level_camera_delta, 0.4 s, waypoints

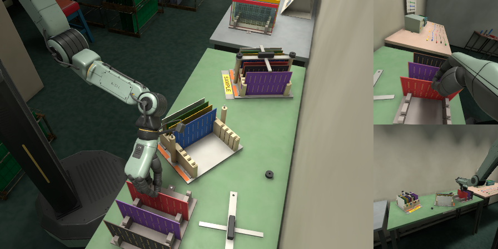R -100 757 428, 26 93 -24, -58 -5 -81, 0, tips 19 50 147, 23 63 148, 8 53 81, -13 48 72. Base. Camera 901, 0 73 68, 100 1 0

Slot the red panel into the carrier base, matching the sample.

R500492500500500500500t505532483i506469483m500500496r500501496 B499500500
